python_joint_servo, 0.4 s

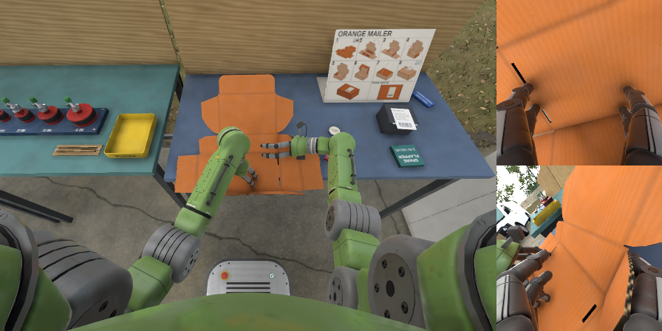R joints 15 -4 59 24 99 -100 54, 572 -87 847, 28 88 -38, 74 -45 -50, 96, tips 18 -53 147, 18 59 145, -18 48 147, -18 -53 147. L joints -23 -21 68 53 36 -117 134, 463 44 796, 9 2 -100, -31 -95 -5, 126, tips 17 74 147, 18 -76 145, -18 -72 147, -18 74 146. Torso joints 689. Base. Head 0 60. Camera 95 -2 1519, 50 0 -87, 0 -100 0
right.servo_j([0.253, -0.076, 1.030, 0.420, 1.726, -1.743, 0.950])
right.gripper.move(0.096)
right.move_thumb(0.018, -0.053, 0.147)
right.move_index(0.018, 0.059, 0.145)
right.move_middle(-0.018, 0.048, 0.147)
right.move_ring(-0.018, -0.053, 0.147)
left.servo_j([-0.408, -0.371, 1.193, 0.917, 0.636, -2.046, 2.336])
left.gripper.move(0.126)
left.move_thumb(0.017, 0.074, 0.147)
left.move_index(0.018, -0.076, 0.145)
left.move_middle(-0.018, -0.072, 0.147)
left.move_ring(-0.018, 0.074, 0.146)
torso.move(0.689)
base.move(0.000, 0.000, 0.000)
head.move(0.000, 1.048)

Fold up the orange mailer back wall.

right.servo_j([0.265, -0.171, 1.026, 0.572, 1.653, -1.772, 0.604])
right.gripper.move(0.079)
right.move_thumb(0.018, -0.053, 0.146)
right.move_index(0.018, 0.043, 0.147)
right.move_middle(-0.018, 0.052, 0.147)
right.move_ring(-0.018, -0.053, 0.146)
left.servo_j([-0.364, -0.267, 1.169, 0.780, 0.739, -2.112, 2.338])
left.gripper.move(0.119)
left.move_thumb(0.019, 0.073, 0.147)
left.move_index(0.018, -0.068, 0.149)
left.move_middle(-0.018, -0.070, 0.148)
head.move(0.002, 1.047)
